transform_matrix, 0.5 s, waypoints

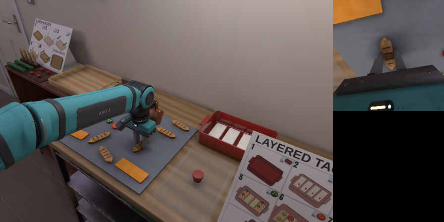R 499 206 22, 0 0 -100, -36 93 0, 30. Camera 208 -360 620, 48 67 -57, 82 -56 3
matrix: -0.932 -0.362 -0.001 0.499 -0.362 0.932 -0.002 0.206 0.001 -0.001 -1.000 0.022; gripper: 0.030

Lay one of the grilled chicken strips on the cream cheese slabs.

matrix: -0.932 -0.362 -0.002 0.500 -0.362 0.932 -0.002 0.206 0.003 -0.001 -1.000 0.046; gripper: 0.023
